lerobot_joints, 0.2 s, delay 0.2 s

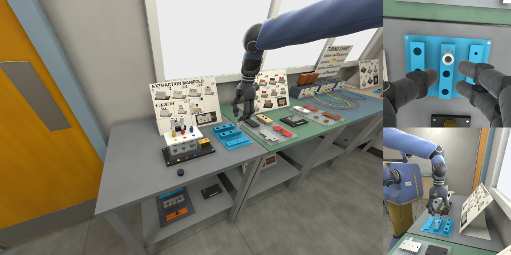R joints 138 35 -133 104 -70 34 -51, 752 -279 1030, -1 1 -100, -94 -35 1, 24, tips 0 -24 176, 15 23 178, -15 22 178. Torso joints 542. Base. Head -1 34. Camera 144 -8 1376, 82 -2 -57, -2 -100 0
{"j1.pos": 137.6, "j2.pos": 35.5, "j3.pos": -133.2, "j4.pos": 103.8, "j5.pos": -69.9, "j6.pos": 33.8, "j7.pos": -51.1, "grip.pos": 16, "thumb_x.pos": 0.0, "thumb_y.pos": -23.6, "thumb_z.pos": 176.2, "index_x.pos": 15.2, "index_y.pos": 22.8, "index_z.pos": 178.0, "middle_x.pos": -15.2, "middle_y.pos": 22.5, "middle_z.pos": 178.2, "t1.pos": 542.1, "forward.pos": 0.0, "left.pos": 0.0, "turn_left.pos": 0.0, "pan.pos": -1.3, "tilt.pos": 34.3}

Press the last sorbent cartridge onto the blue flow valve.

{"j1.pos": 136.5, "j2.pos": 36.0, "j3.pos": -134.4, "j4.pos": 104.1, "j5.pos": -68.4, "j6.pos": 31.8, "j7.pos": -51.1, "grip.pos": 16, "thumb_x.pos": 0.0, "thumb_y.pos": -23.9, "thumb_z.pos": 175.8, "index_x.pos": 15.2, "index_y.pos": 23.2, "index_z.pos": 177.9, "middle_x.pos": -15.2, "middle_y.pos": 22.8, "middle_z.pos": 177.8, "t1.pos": 541.8, "forward.pos": 0.0, "left.pos": 0.0, "turn_left.pos": 0.0, "pan.pos": -1.2, "tilt.pos": 34.3}
